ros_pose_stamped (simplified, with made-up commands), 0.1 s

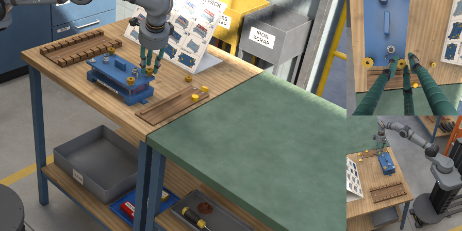R 547 -441 971, 21 25 -94, 61 72 33, 34. Base. Camera -559 -1476 1812, 64 52 -57, 68 -73 10
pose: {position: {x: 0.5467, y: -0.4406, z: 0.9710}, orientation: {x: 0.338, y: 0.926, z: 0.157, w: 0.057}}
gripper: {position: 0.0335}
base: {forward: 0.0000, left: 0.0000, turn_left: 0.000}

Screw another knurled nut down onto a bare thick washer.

pose: {position: {x: 0.5472, y: -0.4398, z: 0.9694}, orientation: {x: 0.338, y: 0.927, z: 0.155, w: 0.057}}
gripper: {position: 0.0436}
